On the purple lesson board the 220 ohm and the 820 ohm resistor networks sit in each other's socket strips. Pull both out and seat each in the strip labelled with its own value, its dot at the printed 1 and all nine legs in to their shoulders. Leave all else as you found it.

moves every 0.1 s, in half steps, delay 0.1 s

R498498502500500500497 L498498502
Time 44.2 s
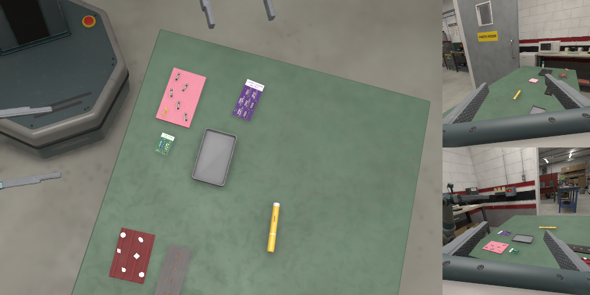C571 R443839364598508519516528405128e321887385 L542825431523507403403490477128e531895535

R504502504 L498502498502500500500
R513508509500500504492 L499512492506502499500
R534520516503500508500 L501526478514504500500
R557532526504500514489 L506544465524508499496
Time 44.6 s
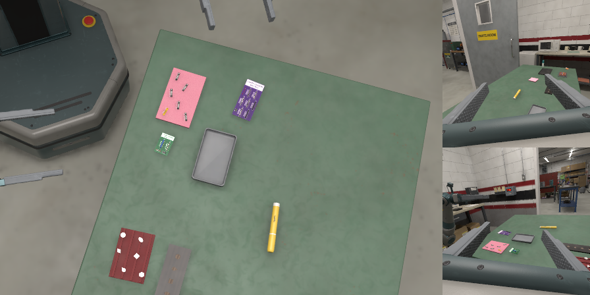C571 R445840365598510519516528405117e322887385 L542826430522509403403490477128e531895535

R579544537504500518500 L507560457532510500500
R594554545505500522490 L507572453536512500500
R599558551505502524500 L505578455538514500500
R599558555503502526488 L503578459540516497497
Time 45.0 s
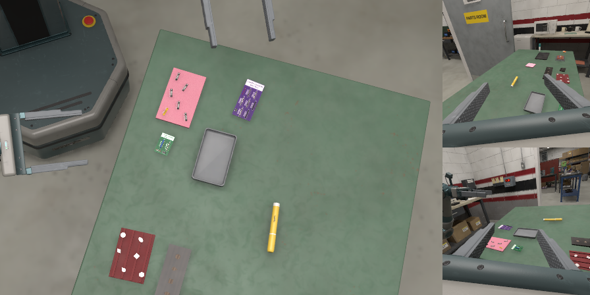C571 R459848371596519520513532406096e329886383 L543837422516527405402494481124e536888536

R597558559501502524500 L502578466542516497500
R596556561499504524488 L501578472542516495500
R594554566497506523500 L502578480542516495500
R593552570495506523488e596494509 L500576486542516495496
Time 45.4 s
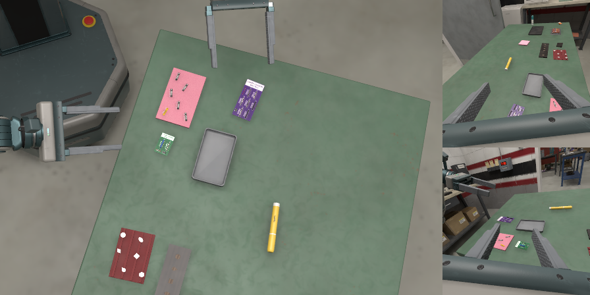C571 R476858381593533518506534406072e343884382 L544851416508549413400500490121e543876537

R591550572492506521500 L503572494542516497500
R589548574490508519487 L504570500542516497500
R587548576488508518500 L505568505540516495500
R586546581486510516485 L505566511540516495497
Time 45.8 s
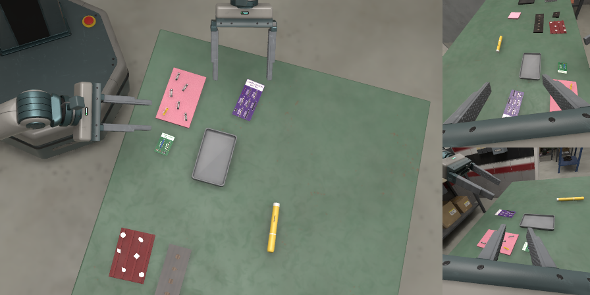C571 R492867393588545513499530405047e359883384 L545864414502569428400503500117e549864535

R584540583483510512500 L506564517540516495500
R581536587479510510485 L509560523542516497500
R579530591477510507500 L509556527540516497500
R575526594474510503490 L510552531540516497496
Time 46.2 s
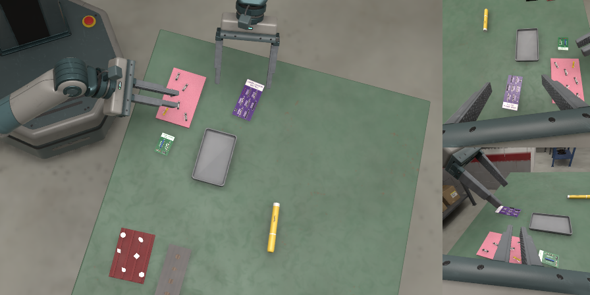C571 R507875407585553503491520402017e376883390 L547875417498584446401504511114e552857530

R569520595473510497500 L510546537538514498500
R561514592475508493495 L513540539536514498500
R547508577479506492500 L510530535530512499500
R533504557485504494500 L507520525524508499500e503494477
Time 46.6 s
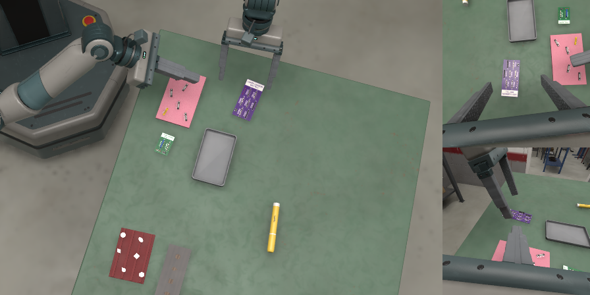C571 R520879423585551491486505401000e392885400 L549884423495594466402502520110e552857523

R518500534489502495500 L504510516
L501504508508502499500
hold
hold
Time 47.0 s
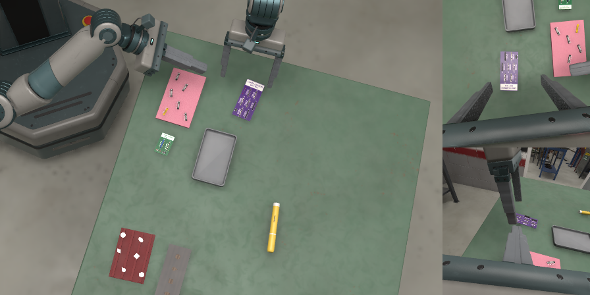C571 R523879429586548486485500401000e397886405 L550886425494597475403500523110e553856520

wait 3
L496496502
R496496500 L494494503
hold
hold
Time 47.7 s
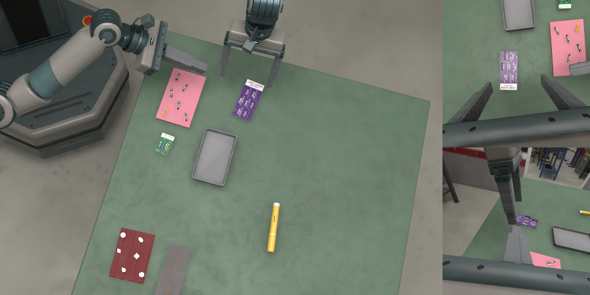C571 R523879429587548487485500401000e397886405 L550886426494597475403500523110e553856520

hold
R498498502 L500498500498500500488
L501502494498502500500
L504506485500504500465
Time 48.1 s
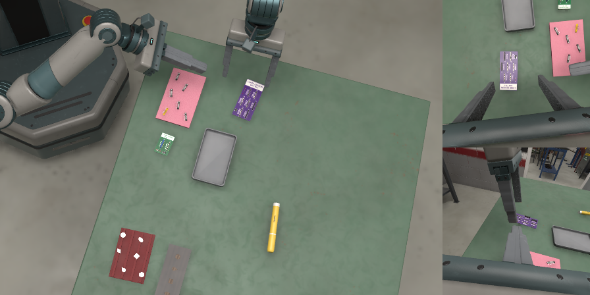C571 R523879429587548487485500401000e397886405 L550886426494597475403500523098e553856520

L510514469500510500500
L517522452500516498460
L519528441500518498500
L521526439500518498483
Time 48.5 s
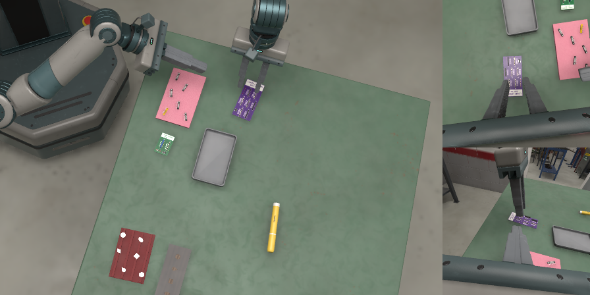C571 R523879429587548487485500401000e397886406 L553889420492597475405500530028e552858515

L517520452500514498500
L510514467498510498500
hold
L501500494
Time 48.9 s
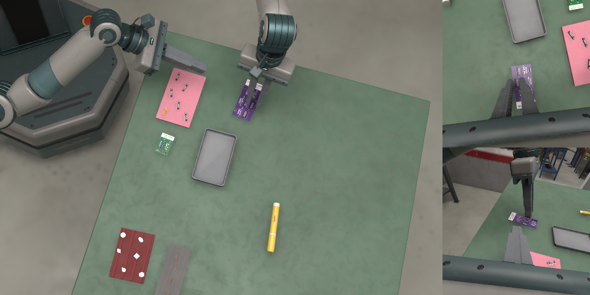C571 R523879429587548487485500401000e397886406 L555893412490597476407500538016e551861506

L500498498500500500500
L498498500
hold
hold
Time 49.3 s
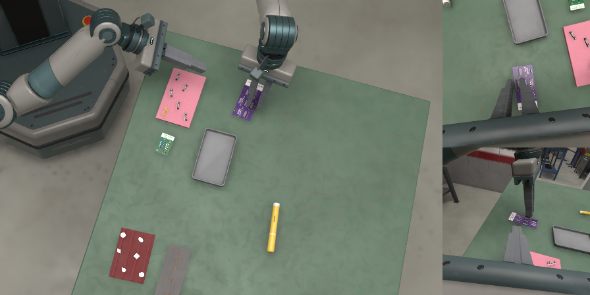C571 R523879429587548487485500401000e397886406 L556893411490597476407500538016e551861505

L498502500
L498508500
L498514500
L496516502
L496514502
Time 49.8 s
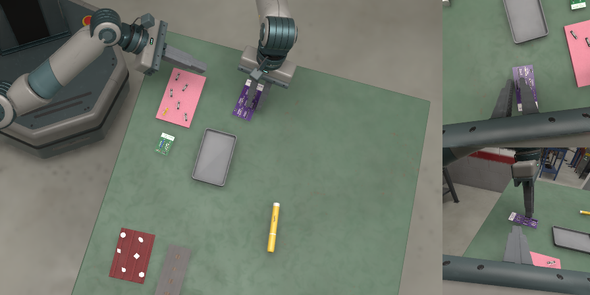C571 R523879429587548487485500401000e397886406 L556895411490597476407500538016e551861505

L498512502
L498506500
hold
hold
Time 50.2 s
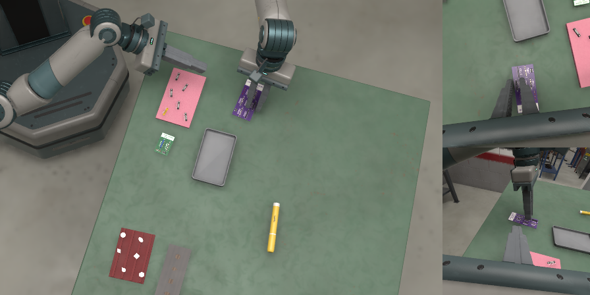C571 R523879429587548487485500401000e397886406 L556897411490597476407500538016e550862506

L498496500500502500484
hold
hold
hold
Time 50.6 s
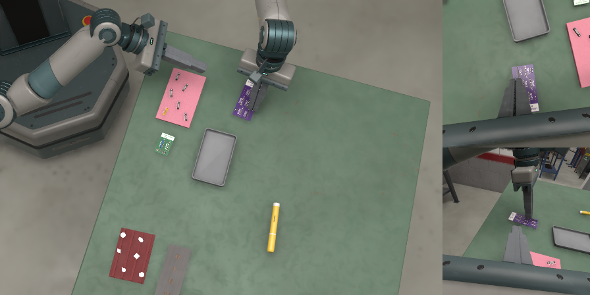C571 R523879429587548487485500401000e397886406 L556897411490597476408500538001e550862506

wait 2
R508504499e503484490 L496492502500496498500
R522512495e508470483 L493486505500492498500
R545528489e517472494 L487486508500482500500
R567540484 L481490510500472500500
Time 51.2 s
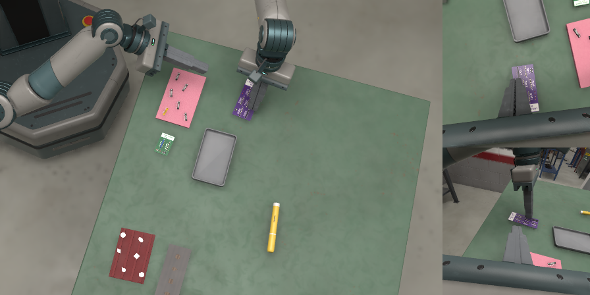C571 R525880429587548487485500401000e398884404 L555897411491597476407500537001e551862506

R581550483 L475496513500462500500
R583550482e543478523 L472498515500458500500
R567540486e537466510 L474498515500462500500
R547528489500500500500 L479498510500470500500
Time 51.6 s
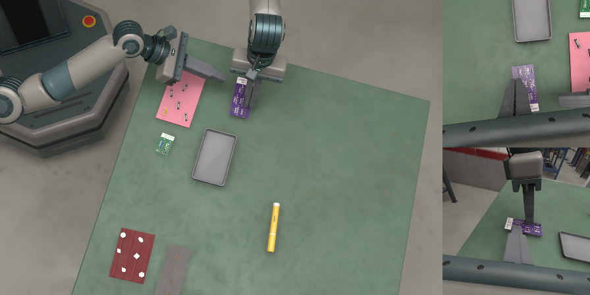C571 R538888426586549487485500401000e403881407 L552896413496597475402500518001e551863509

R523520493 L487504508500482500500
R508518497 L492508503
R500518500 L494506503
R498518502
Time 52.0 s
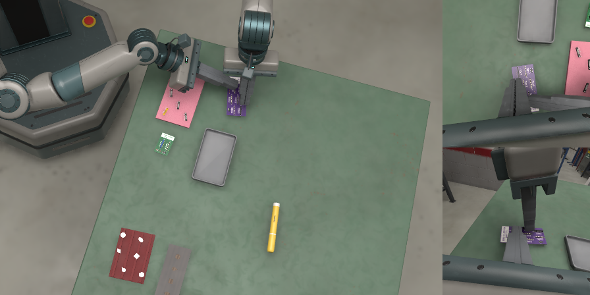C571 R544893424586549487485500401000e406878408 L550897414499597474400501504001e550863510

R498516502
R498514502
R498512500
R500514500
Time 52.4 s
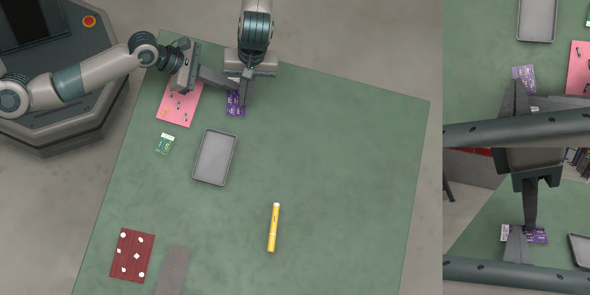C571 R544896424586548487485500401000e406880409 L549897414499597474400500504001e550864511

R500514500
R500514500
hold
hold
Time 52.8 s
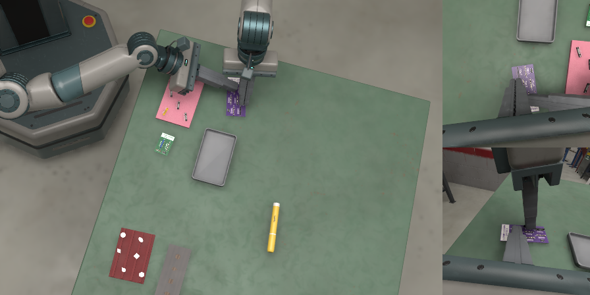C571 R544896424587547487485500401000e406880409 L549897414499597474400501504001e550864511

L498492500
L496488500
L496482500
L494480501
L484484502
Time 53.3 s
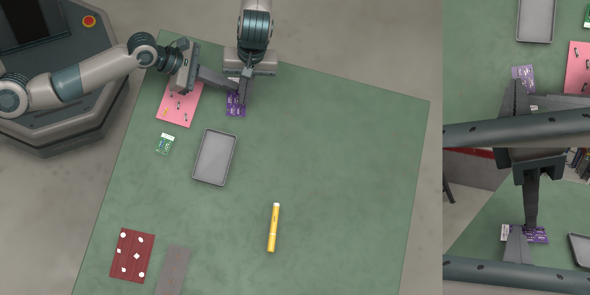C571 R544896424587547487485500401000e406881409 L549896415499597474400501504001e550863510

L472486501
L460494503e502496498
L458498503e504490502
L468506504e505488505
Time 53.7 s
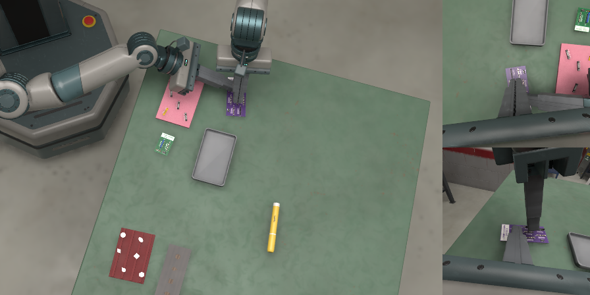C571 R544896424587547487485500401000e406881409 L544894415499597474400501504001e551863510

L480508502e500498504
Le500500502
L496504500
hold
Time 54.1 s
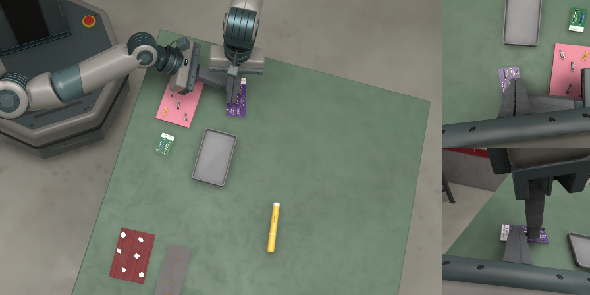C571 R544896424587547487485500401000e406881409 L541895415499597474400501504001e551862510

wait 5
L500498500
hold
hold
hold
L500502500
L500504500
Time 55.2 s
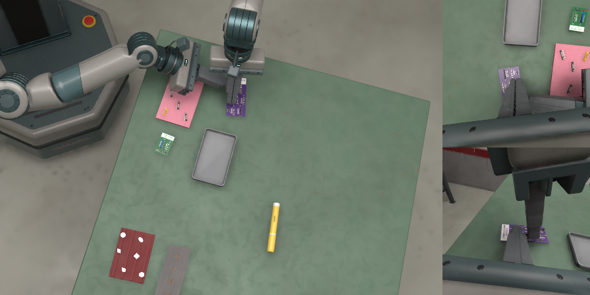C571 R544896424587547487485500401000e406881409 L541895415499597474400500504001e551861510

L500506500
L500506500
L500506500
L498506500
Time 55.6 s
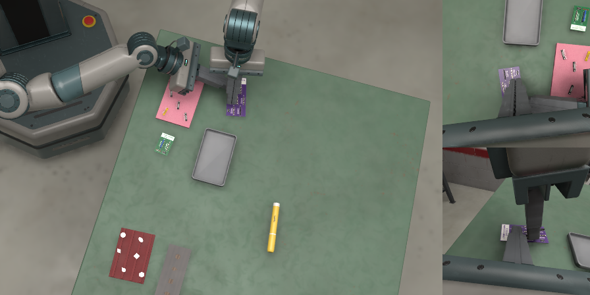C571 R544896424587547487485500401000e406881409 L541897415499597474400500504001e551862511

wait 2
L498502502
hold
L496500502
hold
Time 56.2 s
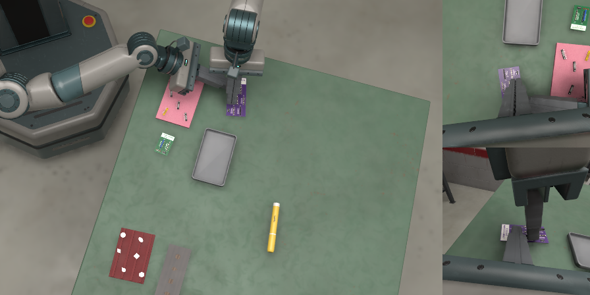C571 R544896424587547487485500401000e406881409 L541897415499597474400500504001e551862511

L498500502
L498502500
hold
hold
L500500500500500500512
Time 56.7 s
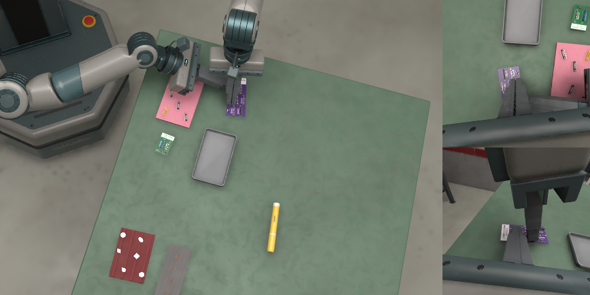C571 R544896424587547487485500401000e406881409 L541897415499597474400501504001e551862511

hold
L500500500
hold
L498494502
L498486502
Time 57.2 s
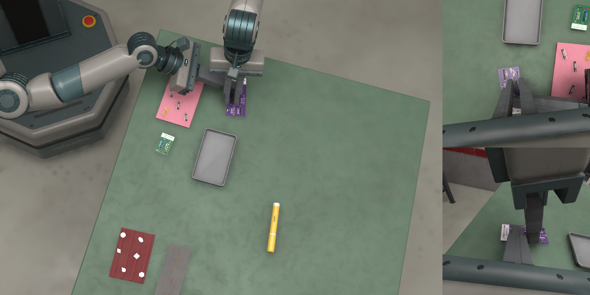C571 R544896424587547487485500401000e406881409 L541897415499597474400500504013e551862511

L502480496
L509480487
L519484474
L530490462
